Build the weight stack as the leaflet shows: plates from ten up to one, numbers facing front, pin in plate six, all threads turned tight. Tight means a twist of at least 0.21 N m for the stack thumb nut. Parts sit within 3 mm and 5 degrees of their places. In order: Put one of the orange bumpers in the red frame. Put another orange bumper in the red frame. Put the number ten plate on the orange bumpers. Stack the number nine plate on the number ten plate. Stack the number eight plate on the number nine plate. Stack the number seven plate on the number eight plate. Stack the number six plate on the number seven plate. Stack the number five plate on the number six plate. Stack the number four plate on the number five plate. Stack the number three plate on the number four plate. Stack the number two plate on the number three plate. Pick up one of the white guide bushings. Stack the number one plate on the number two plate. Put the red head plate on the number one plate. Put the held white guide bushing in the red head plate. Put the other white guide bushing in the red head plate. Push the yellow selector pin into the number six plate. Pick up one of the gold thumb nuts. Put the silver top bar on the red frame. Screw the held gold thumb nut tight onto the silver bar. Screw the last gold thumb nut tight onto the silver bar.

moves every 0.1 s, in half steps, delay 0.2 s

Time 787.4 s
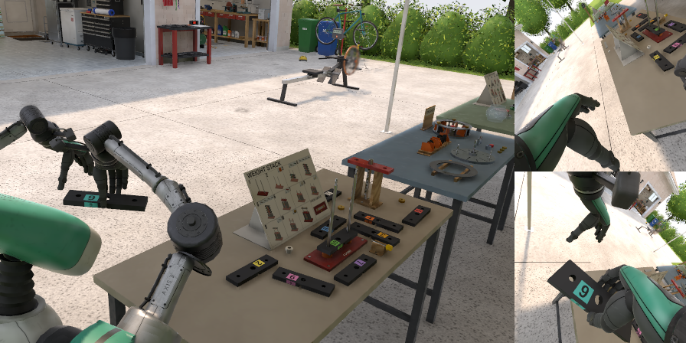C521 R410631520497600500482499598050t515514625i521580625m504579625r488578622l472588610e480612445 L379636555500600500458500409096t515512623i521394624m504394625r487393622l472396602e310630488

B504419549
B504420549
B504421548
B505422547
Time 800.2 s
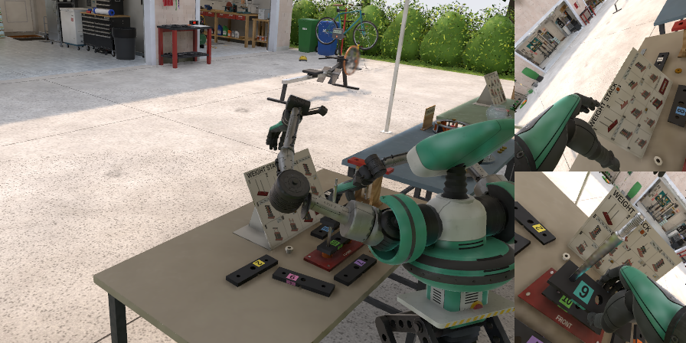C521 R583692628506600500418505558050t515514625i521580625m504579625r488578621l472588610e681630642 L528636638500600500534500406096t515512623i521394624m504394625r487393622l472396602e526630543

R502564498e490530505
R500538498e494520504
R500522498e496512502
R500512498e496504500
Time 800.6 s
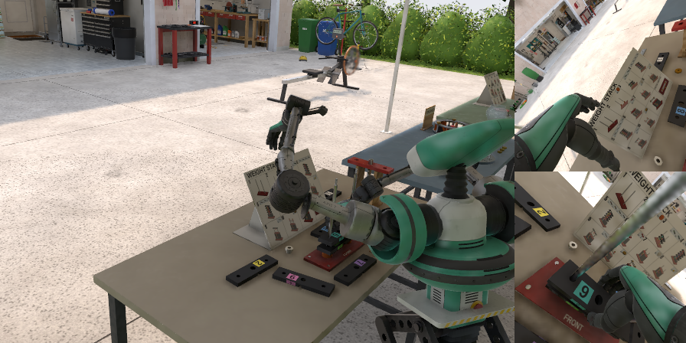C521 R583706628506600500418505558050t515514625i521580625m504579625r488577621l472588610e679635643 L528636638500600500534500406096t515512623i521394624m504394625r487393622l472396602e526630543

R500508498
R502504498
hold
hold
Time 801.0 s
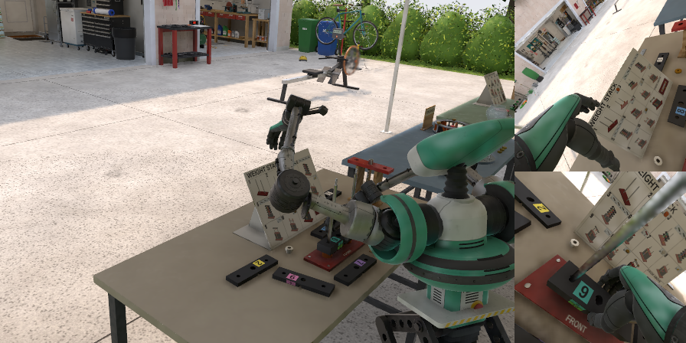C521 R583709628505600500418504558050t515514625i521580625m504579625r488577621l472588610e678637643 L528636638500600500534500406096t515512623i521394624m504394625r487393622l472396602e526630542

hold
R502506498t501530493i500484498m500490498r500496500
Rt500511499i500495500m500497500r500499500
Rt500499500i500501500m500501500r500501500
Rt500499500i500501500m500501500r500501500l500501500
R500504500t500499500i500502500m500502500r500502500l500502499
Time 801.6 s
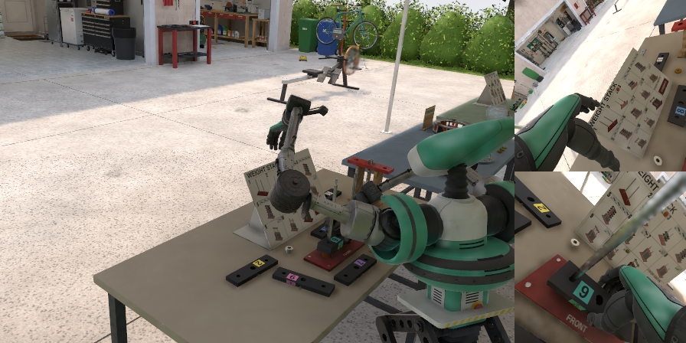C521 R583709628504600501418503558051t515513625i521580626m503579625r488578621l472588610e678637643 L528636638500600500534500406096t515512623i521394624m504394625r487393622l472396602e526630542

Rt500498500i500502500m500502500r500502500l500503499
Rt500494500i500505500m500506500r500506500l500506498
Rt500489499i500510500m500510500r500511500l500507497
Rt500491500l500510496
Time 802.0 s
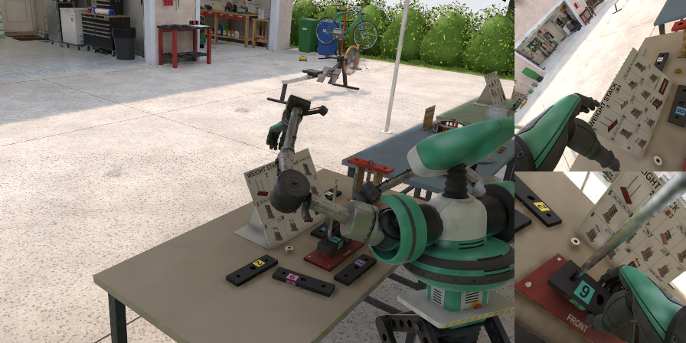C521 R583710628505600500418504558058t515510625i521584626m503583625r488581621l472590609e678638643 L528636638500600500534500406096t515512623i521394624m504394625r487393622l472396602e526630542

Rt500496500i500504500m501504500l500507497 Lm500502500
Rl499505498 Li498500500m500519499r500511501l500502501
Ri500499500l499500500 Li496500500m500544485r500542494l502524507
Rt501501500l500498501 Li495500500m502556462r502564467l506554496
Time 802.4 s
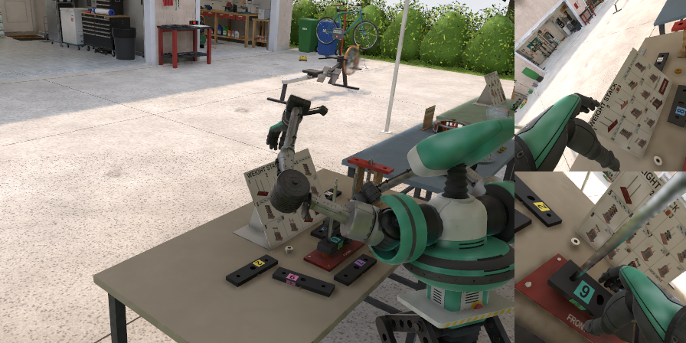C521 R583710628505600500418504558074t514502624i521591626m504590625r488591621l473598606e678638643 L528636638500600500534500406096t515512623i521394624m504395625r487393622l472396602e526630542

Rl500497501 Lm502543456r503553448l507562468
Rl500497501 Li498500500m502519467r502525453l504539454
Rl500496502 Ll502513464
Rl500496502 Lm500501493r500500492
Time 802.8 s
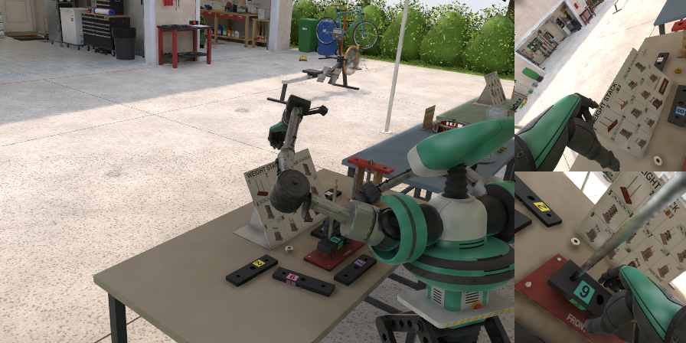C521 R583710628505600500418504558073t515503624i521591626m504590626r488591621l472596607e678638643 L528636638500600500534500406072t515512623i516396624m506455586r490460582l478458588e526630542

Rt500499500i500501500m500502500r500502500l501498501 Li500501500m500500496r500500497l501500494
R500488500t500498500l500501500 Lt500494501i499506501
R500472500l500502499 Lt500489501i499511501
R500442498t500499500 Lt500492501
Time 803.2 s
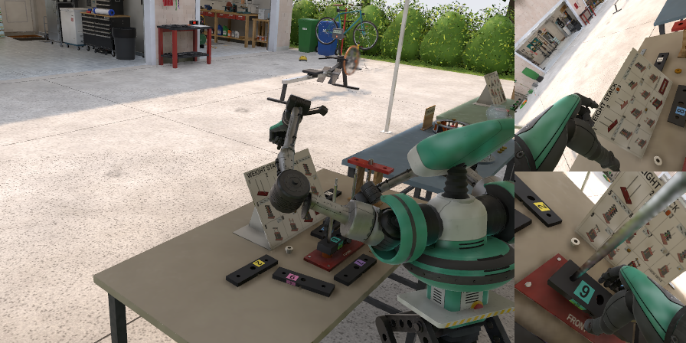C521 R583710628505600500418504558074t515502625i521591626m504591626r488592621l473593608e678637643 L528636638500600500534500406069t515511623i515397624m506456575r490460567l479461561e526630542

R502412498e515460493 Lt500494500i500507500l500500499
R502386500e517446489
R500374500e515446485 Lt500491501i501508501m500500498r500499498l500500498
R500380500e515456487 L504506500500506500500t500497500i500500501m500500499r500499500l501500500
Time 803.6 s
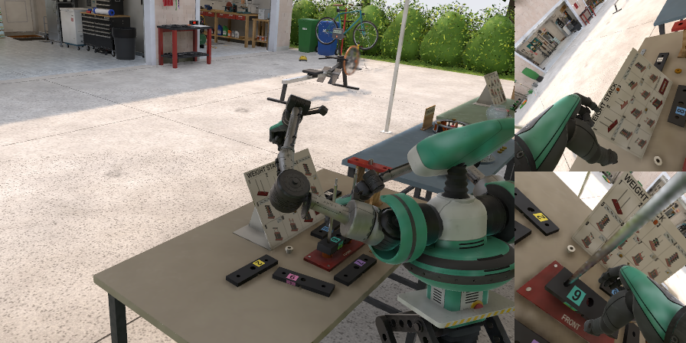C521 R583697628505600500418504558075t515501625i521592626m504592626r488592621l473591608e680633643 L528636638500600500534500406055t515502624i515407625m506456575r490460566l479461560e526630542

R500396500e509464487 L508514503500516502500t500499500i500499500
R495412512e503472488 L516528505500532504500r500500501l500500501
R488430523498500502500e503482492 L526546508498548506500m500500501
R479452543496498504500 L533560510497562508500
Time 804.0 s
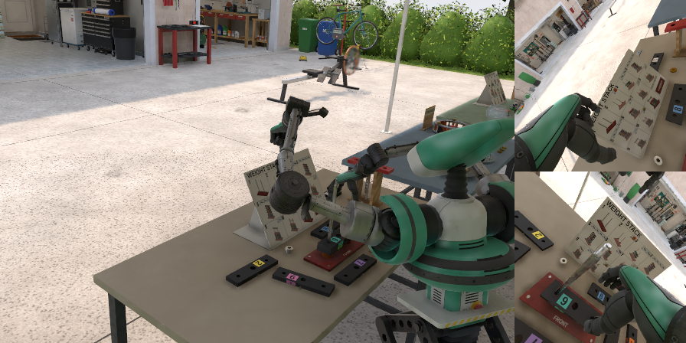C521 R583674628505600500418504557075t515501625i521592626m504592626r488592621l473591608e683623640 L529638638499600500527500404051t515498624i515409626m506456574r490459566l479461560e526631542

R469476564496498506500 L539568513499572508500
R464494582493498508500 L541572513501578508500
R465500596493498510500 L541574513503580508500
R475500604491498511500e493534512 L541574511505580508500e497518508
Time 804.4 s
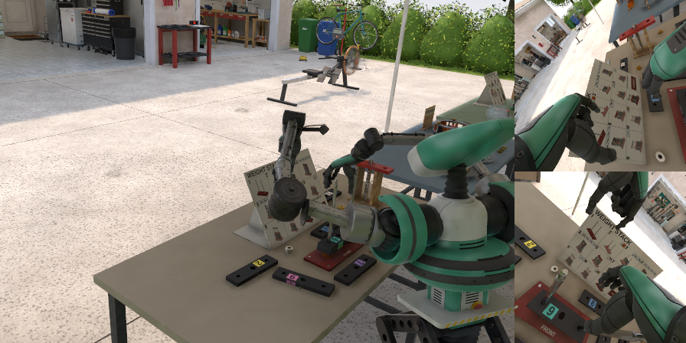C521 R577665640502600496417504556075t515501625i521592626m504592626r488592621l473591608e681624640 L537652641493600501476500403051t515499624i515408625m506456574r490460566l478461560e524637541

R488498607489498513500e501534512 L541574511505580508500
R511498603489498515500e519538517 L541572511507580509500
R535500595489496515500e539538521 L539574511508580507500
R547508574489496513500 L539572511508580505500
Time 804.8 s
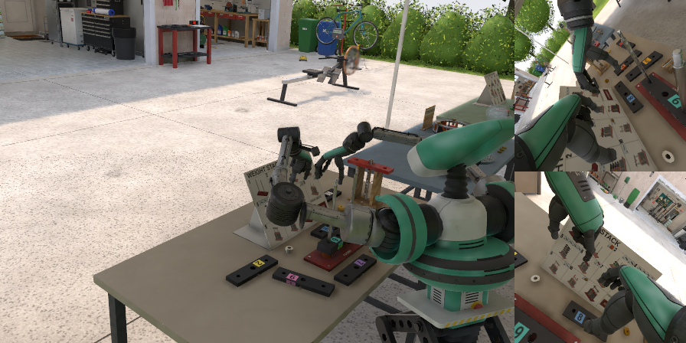C521 R573665658495599490416501555075t515501625i521592626m504592626r488592621l473591608e680630642 L544665643490599509433500426051t515499624i515408625m506456574r490460566l478461560e524640543

R543518545491498511500 L539574511508580505500
R531534522 L539574511510580503500
R517542509 L537574511510578501500
R508554505500500500500 L535574513510578499500e516522561
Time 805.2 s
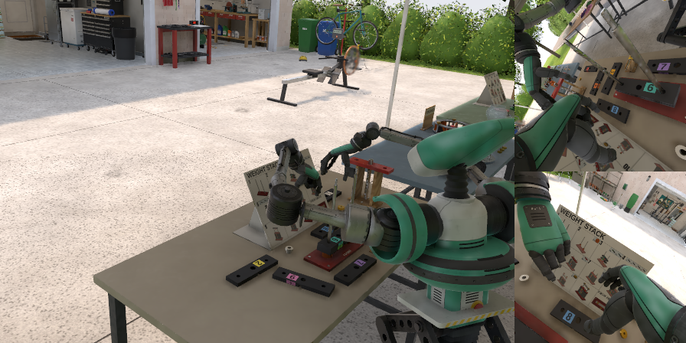C521 R581667671486598483415498553075t515501625i521592626m504592626r488592621l473591608e688637646 L552681646494598519404500473051t515499624i515408625m506456574r490460566l478461560e524644551

R502564500 L535574513510580499500e521520568
R500584500 L535568513510576499500
R500608500e508542505 L533562512508568499500
R500618500e508546503 L525550510506554498500
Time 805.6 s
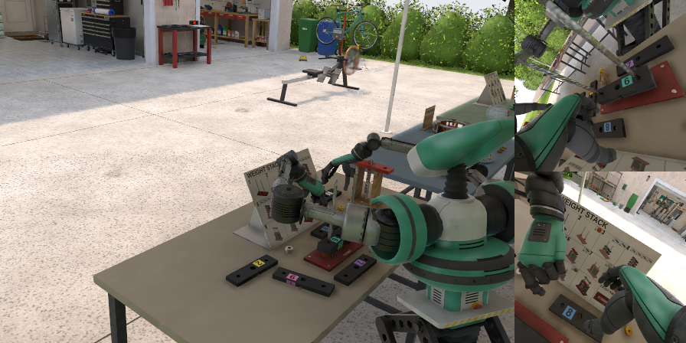C521 R583679672486597483415497553075t515501625i521592626m504592626r488592621l473591608e692643647 L560696648508596525404501528051t515499624i515408625m506456574r490460566l478461560e527649563

R500616498e502546502 L518536505504540498500
R500594498e500540500 L508520503504522498500
R500568498e498530500
R500536500500500502500e500516500 L500498500500502500500
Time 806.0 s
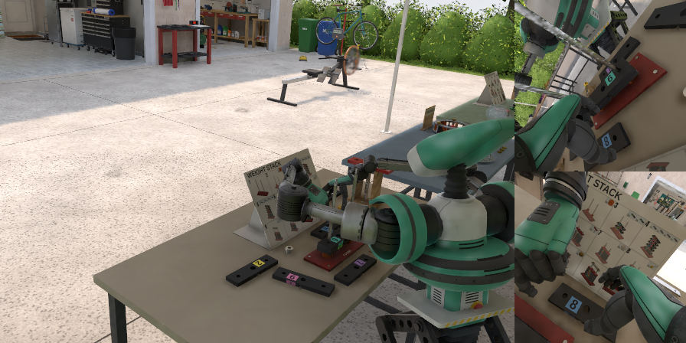C521 R583705672486597482415498553075t515501625i521592626m504592626r488592621l473591608e693654648 L566706650519595525420500560051t515499624i515408625m506456574r490460566l478461560e533654575

hold
hold
hold
hold
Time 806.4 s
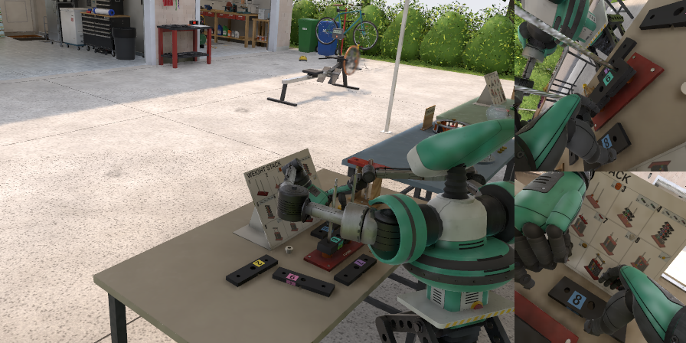C521 R582709673485597482415497553075t515501625i521592626m504592626r488592621l473591608e693656648 L566705650519595524421500561051t515499624i515408625m506456574r490460566l478461560e533654575

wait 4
R500500500 L500500500
R500500502 L500502502
hold
hold
hold
